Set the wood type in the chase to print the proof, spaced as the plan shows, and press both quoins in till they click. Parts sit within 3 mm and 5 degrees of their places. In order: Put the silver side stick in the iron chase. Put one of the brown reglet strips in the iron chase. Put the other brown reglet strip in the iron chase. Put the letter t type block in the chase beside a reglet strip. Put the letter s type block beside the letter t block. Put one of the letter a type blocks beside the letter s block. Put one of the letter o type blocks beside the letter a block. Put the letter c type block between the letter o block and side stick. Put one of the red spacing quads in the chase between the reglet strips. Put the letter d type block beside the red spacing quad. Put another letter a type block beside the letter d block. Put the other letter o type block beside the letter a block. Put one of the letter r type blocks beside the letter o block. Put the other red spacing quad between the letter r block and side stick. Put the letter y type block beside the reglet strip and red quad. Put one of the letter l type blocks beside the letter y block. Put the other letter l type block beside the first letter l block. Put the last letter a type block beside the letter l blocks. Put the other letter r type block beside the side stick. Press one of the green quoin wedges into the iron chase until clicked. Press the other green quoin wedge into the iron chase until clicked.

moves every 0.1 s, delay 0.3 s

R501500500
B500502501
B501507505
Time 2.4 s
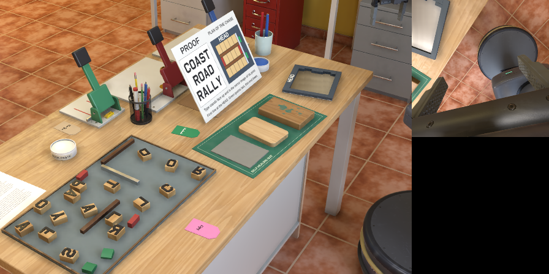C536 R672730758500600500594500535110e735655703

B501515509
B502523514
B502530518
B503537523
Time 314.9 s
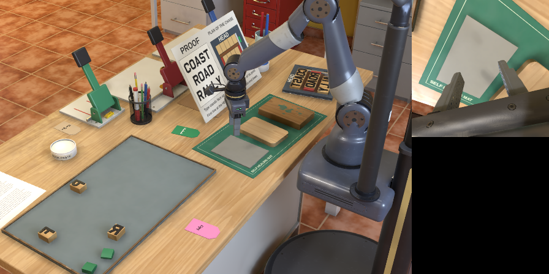C536 R523782649501600501486499599055e582664638

R456503453499513500500
R456503453499513501500
R458504454499512501500
R458504454499512501500
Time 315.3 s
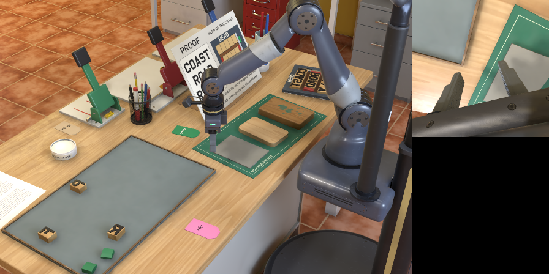C536 R504783628501600500505500600055e569670630

R458504454500512501500
R458504453500512501500
R459504454499512500500
R460504456499512500500
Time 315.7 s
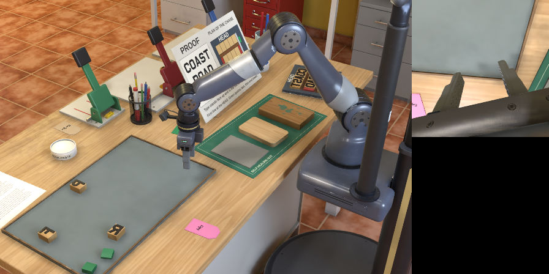C536 R486785607501600500523499597055e557681620

R463504459499511501500
R471503466500509501500
R481502478500506501500
R488501487499504501500
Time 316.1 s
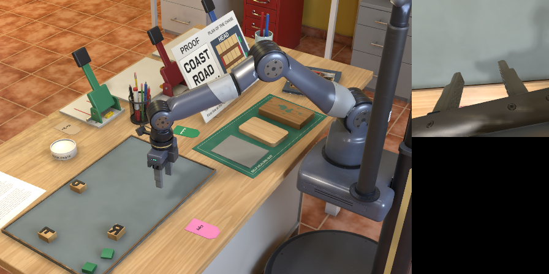C536 R468787587501600500540500591055e545699610

R494500495
R499499499
R501499500
hold
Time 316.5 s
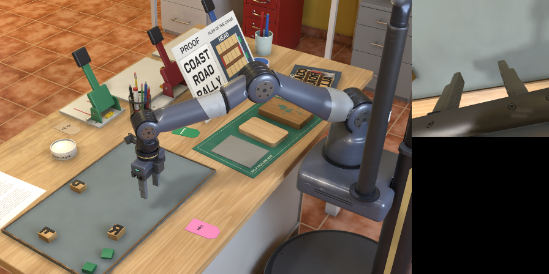C536 R462788580501600500547500588055e540708606

hold
hold
R501498501
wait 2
R502499501
hold
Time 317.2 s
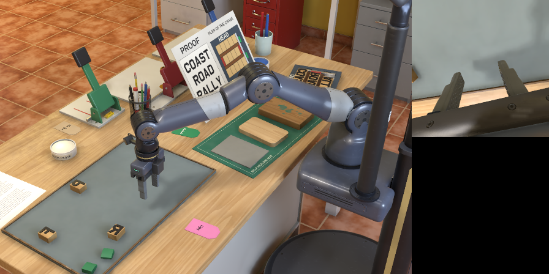C536 R462788580500600499546500589055e540708606

R501499501
B500504500
B500515501
B501531501
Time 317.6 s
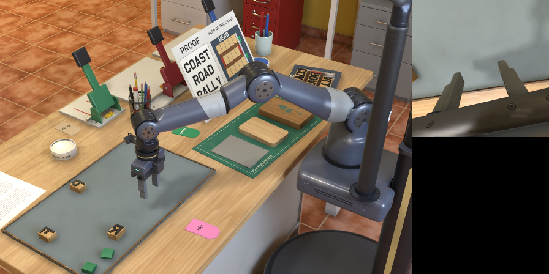C536 R462788580500600499546500589055e541708606

B501544501
B501552502
B501555502
B501552502
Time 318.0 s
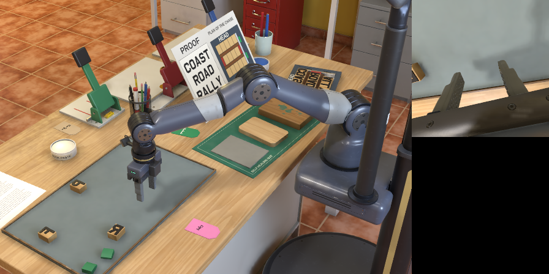C536 R457788573500600499546501589055e534708597

B501543502
B501530501
B501514500
hold
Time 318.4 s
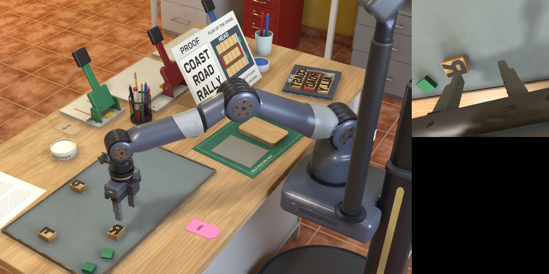C536 R444788553501600500546500589055e521708578

hold
hold
hold
hold
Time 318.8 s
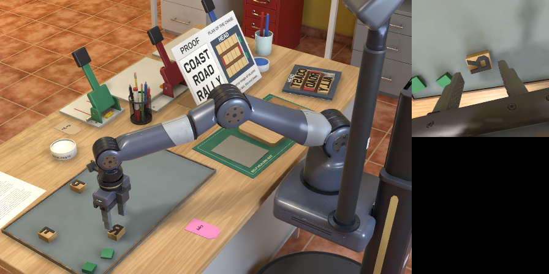C536 R441787549500600499546501589055e519708575

hold
R500505499500500500495
R499510498
R500514498501501501500
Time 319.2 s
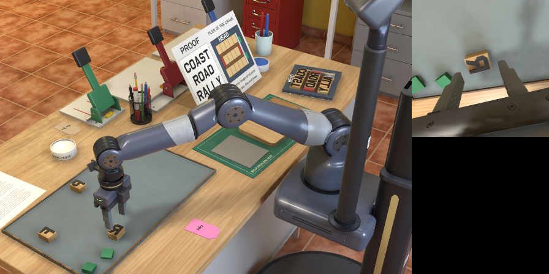C536 R441788548500600499546500589055e519708575

R500514499
R501513499
R501509500
R501505500
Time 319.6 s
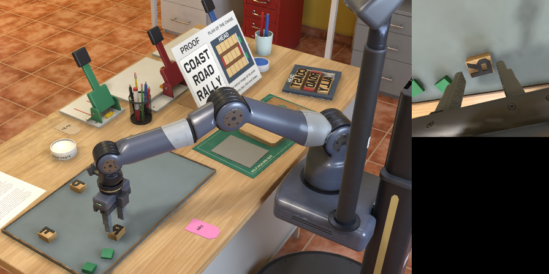C536 R440793548500600500546500589050e518711574

R501503500
hold
R501500501
R501500501500500500485
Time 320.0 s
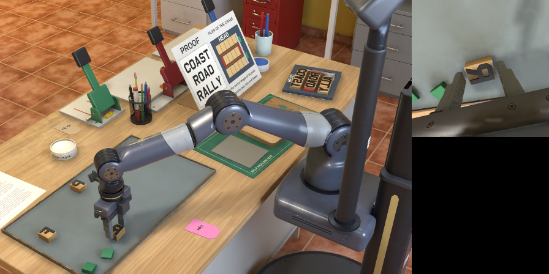C536 R440797547500600500546500589050e517713574

hold
hold
hold
hold
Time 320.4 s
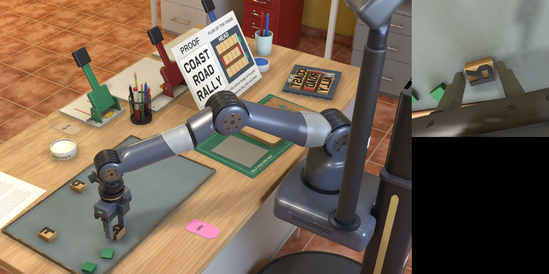C536 R440797548500600500546500589044e517713574

hold
R501492500
R501485500
R502478502
R505474505500499500500
R514472515500496500500
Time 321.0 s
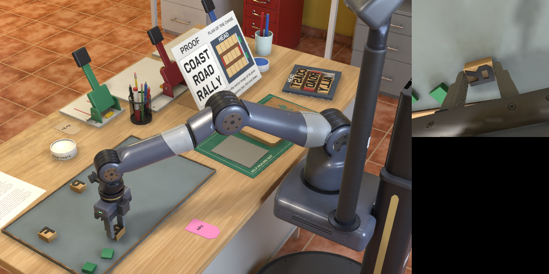C536 R440795548500600500546500589041e518712574

R524472526500493500500
R532473536500491500500
R537474542500489499500
R540477545500488499500
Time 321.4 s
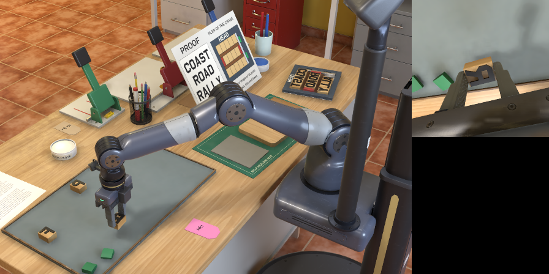C536 R444785552500600500543500590041e523699578

R541479546500488499500
R541483546500488500500
R542486547501488500500
R542489547501488499500
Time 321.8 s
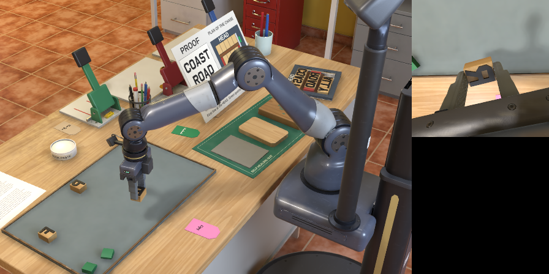C536 R460774570500600500527500596041e538679589

R541491547500488499500
R542493548500488500500
R542495548501488500500
R542496548501488499500
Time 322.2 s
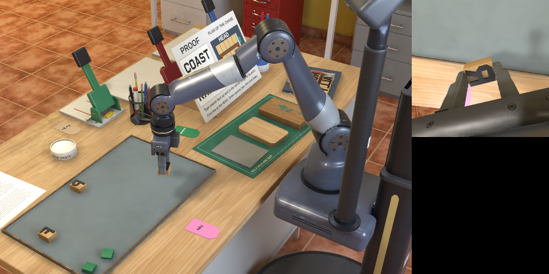C536 R477769591500600500509500600041e553667598

R543496549501488499500
R542496548501488500500
R542497549501488500500
R542498549500488499500
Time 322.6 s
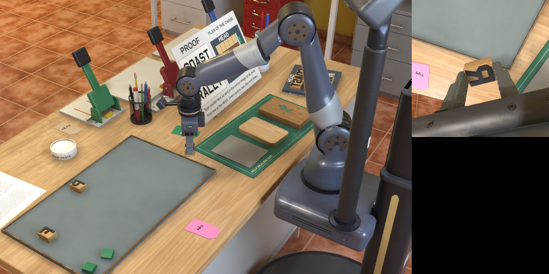C536 R496767612500600499491501600041e568660605

R541499548500488499500
R542499549501488499500
R541499548501488500500
R541500549501488500500
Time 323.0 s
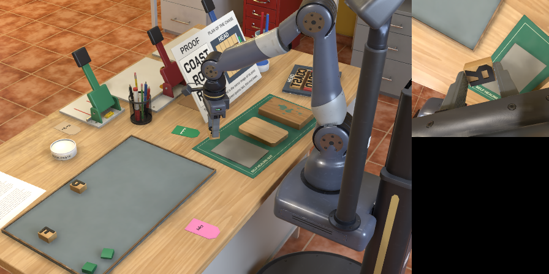C536 R514766633500600499472501596041e580658609

R542501549501488499500
R542502549501488499500
R542503550501488499500
R541504549501489499500
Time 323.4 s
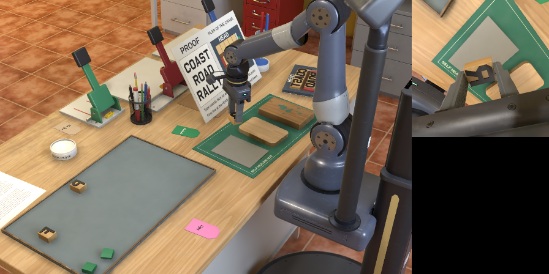C536 R532766653499600499455500589041e586657611

R541505549501488499500
R541506550501488499500
R540507549501488500500
R541509549500488500500
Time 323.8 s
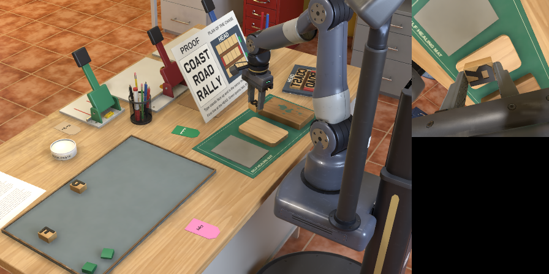C536 R550767674500600499440500580041e587658619

R541510549500488499500
R541512549501488499500
R541513549501488499500
R541515549501488500500
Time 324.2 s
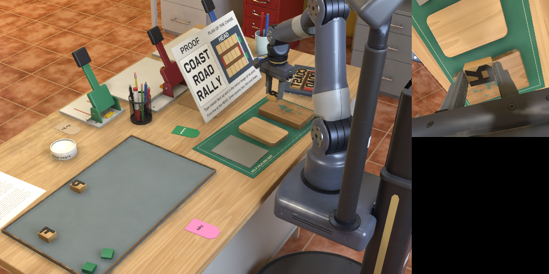C536 R568771695500600499426500568041e589662633

R540516548501488500500
R540518548501488499500
R539519547500488499500
R533518541500490500500
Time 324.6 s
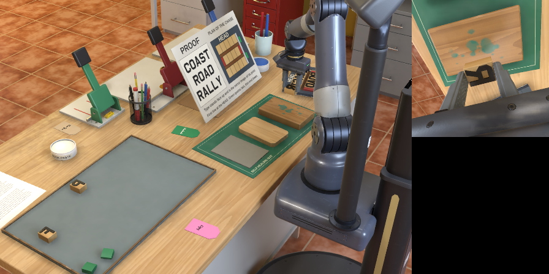C536 R588778718500600500414500551041e594670649

R528516534501492500500
R519511522501494500500
R512507513501496499500
R505503506
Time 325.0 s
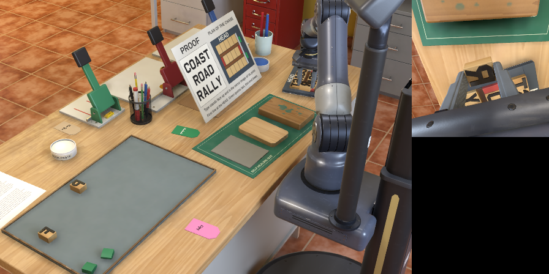C536 R601785734500600499408500538041e600681664

hold
hold
hold
hold
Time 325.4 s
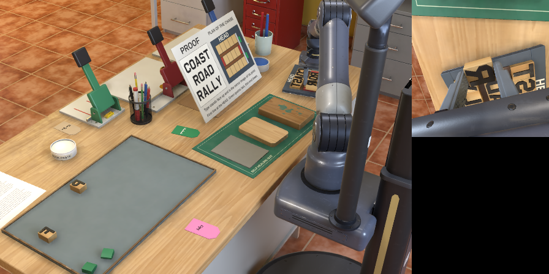C536 R606787739501600500406500534041e602684667

hold
R499500499
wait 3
B500496500
B500485500
B500471500
R501501501499500501500 B501457500
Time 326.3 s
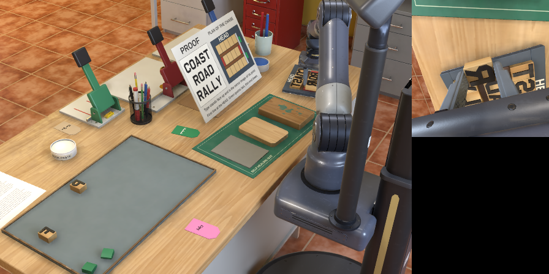C536 R606787740501600500406501534041e602684667

B501448500
B501444500
B500444500
B500451500
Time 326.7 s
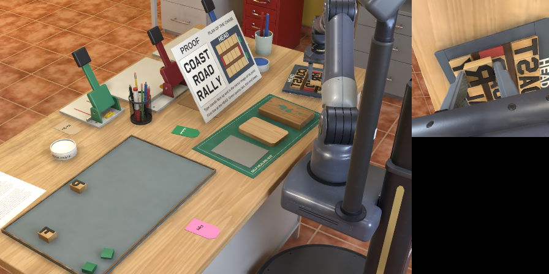C536 R614788754500600500406500534041e611684682

B500459500
B500473500
B500489500
hold
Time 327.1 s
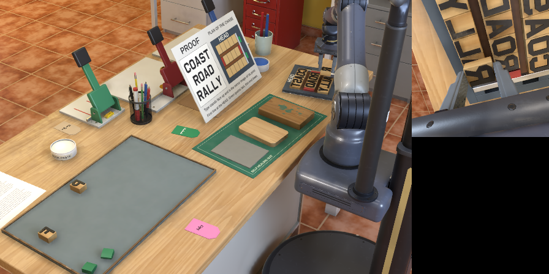C536 R627788773500600499406500534041e623684700

hold
hold
hold
hold
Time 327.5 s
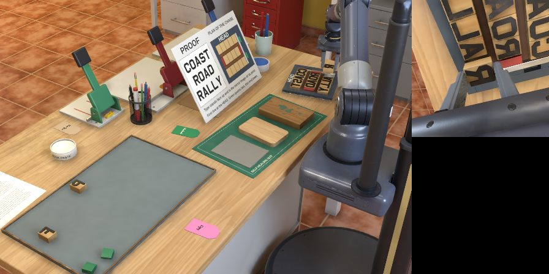C536 R628787775500600500406500534041e624684702

hold
R502500500499500496500
R504502501497500492500
R504503502497500492500
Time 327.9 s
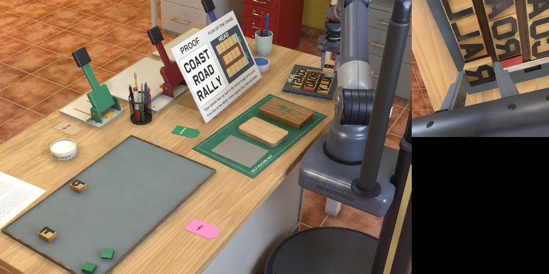C536 R628788775500600499406500534041e625684703

R503503501498500493500
R502503500498500495500
R501504500
R500506500
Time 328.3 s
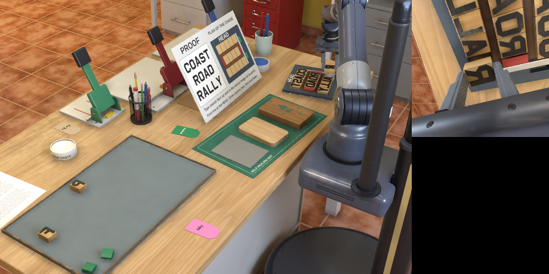C536 R630789776511599496406512533041e622687705

R500507499
R500509499
R500509499
R499506500
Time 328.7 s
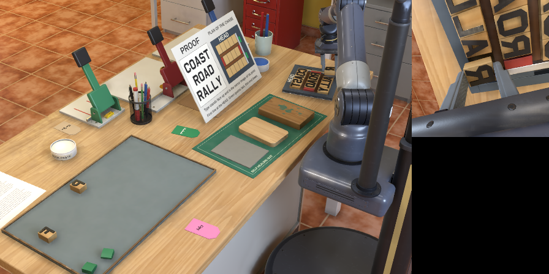C536 R630792776513599495407514533041e622689707

R498502500
R498501500502500504500
R499502499503500507500
R500503498503500509500
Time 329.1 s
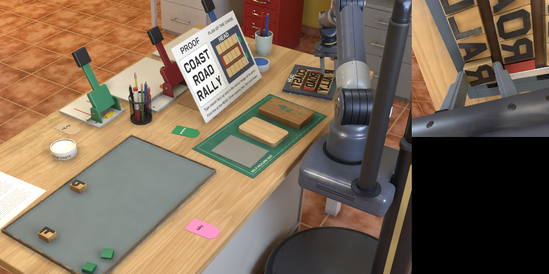C536 R629795776513599495407514533041e622690708

R500504499503500508500
R500505498502500505500
R500504497
hold
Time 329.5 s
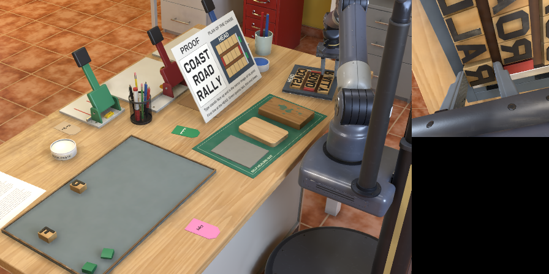C536 R630797776500600499406501534041e625689707

hold
hold
R500499499500500500510
R500499499500500500505
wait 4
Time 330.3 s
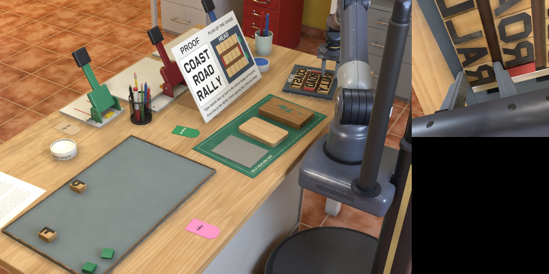C536 R630797775500600499406500533041e626689707

hold
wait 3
R500494499
R499487499
R496481495
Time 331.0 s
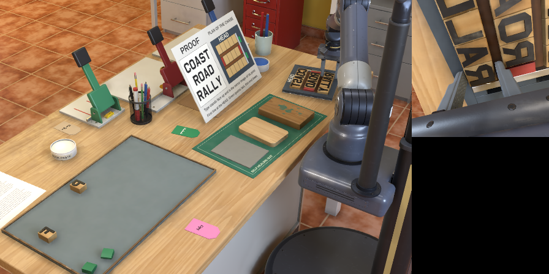C536 R630797775500600499406500533046e626689707

R490478487499500500500
R480480474497499500500
R470485463496499501500
R464490455496499501500
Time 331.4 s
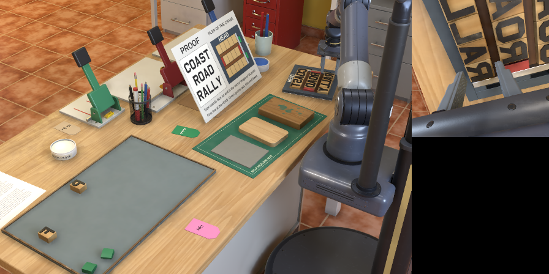C536 R628790773500600499406500534046e624684703

R461494451495498501500
R460495450494498501500
R460495450494499501500
R460495449495499501500
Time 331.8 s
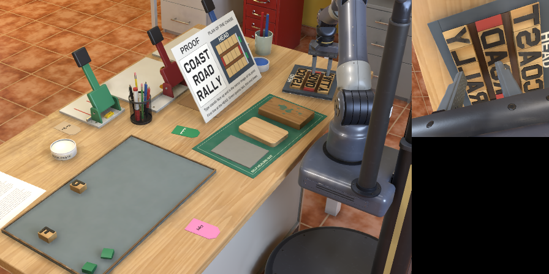C536 R611785751499600492405501531046e618674692

R460495450495499501500
R460495450494499501500
R460495450494498501497
R460496451495498502500
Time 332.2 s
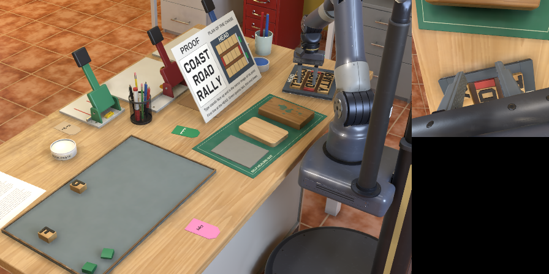C536 R595783732498599485404503529046e611667680

R459496449494499502500
R460496450494499501500
R459497450494499502500
R459497449494499502500
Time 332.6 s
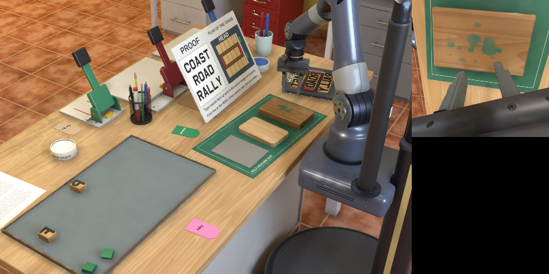C536 R578782710497597477404504527043e605663670

R459498450494499502500
R459498449494498502500
R459499450495498502500
R459500450495499502500
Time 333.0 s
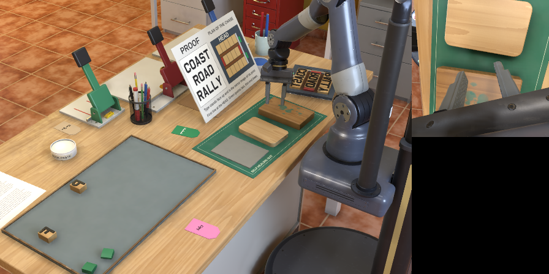C536 R561781688496595470403504525043e599662662

R459500450494499502500
R459500450494499502500
R458500450494499502500
R459501452494499502500
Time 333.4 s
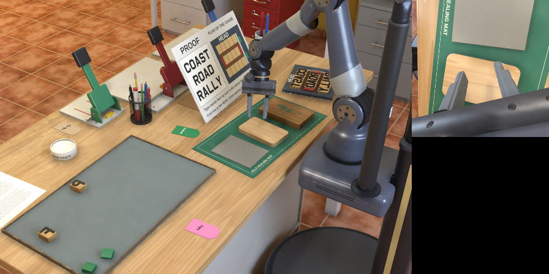C536 R543780666496593463403504522043e592662656

R459502451494499502500
R459502451494499502500
R459502451494499502500
R458502451494499502500
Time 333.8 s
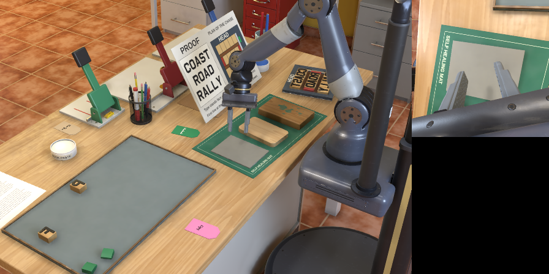C536 R524781641495589455402505520043e582665651

R458502450494499503500
R459502451495499503500
R459503451495499502500
R459504451494499502500
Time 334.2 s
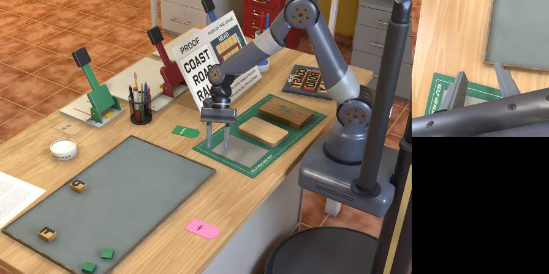C536 R508782622494586449402504518043e570671644

R459504451494499502500
R459503451494500502500
R458504450494500503500
R459504452495499503500
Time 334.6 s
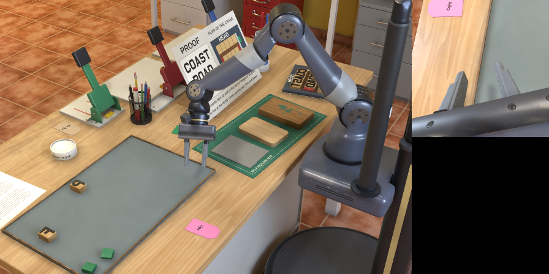C536 R491784600494581442401503515043e558680636

R459504451495499502500
R459505450494499502500
R460505451494499503500
R464503458495500503500
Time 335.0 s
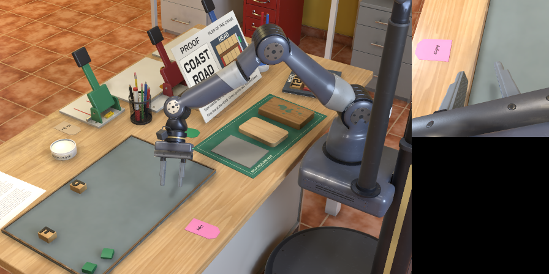C536 R471787576493576436401502514043e547693626

R471502466496500502500
R479502476497500502500
R487501486
R494499493
